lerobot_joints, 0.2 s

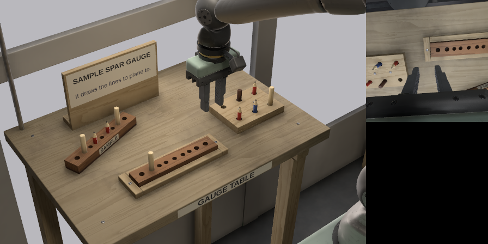R joints -10 3 10 111 0 66 20, 421 134 113, 0 1 -100, 0 100 1, 30. Torso joints 401. Camera -380 784 850, 65 -46 -61, -59 -81 -1
{"j1.pos": -9.7, "j2.pos": 3.4, "j3.pos": 9.9, "j4.pos": 110.6, "j5.pos": -0.2, "j6.pos": 66.1, "j7.pos": 19.5, "grip.pos": 27, "t1.pos": 400.6}

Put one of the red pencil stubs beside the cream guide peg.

{"j1.pos": -5.8, "j2.pos": 2.5, "j3.pos": 6.7, "j4.pos": 112.9, "j5.pos": -0.2, "j6.pos": 64.8, "j7.pos": 12.4, "grip.pos": 27, "t1.pos": 400.6}
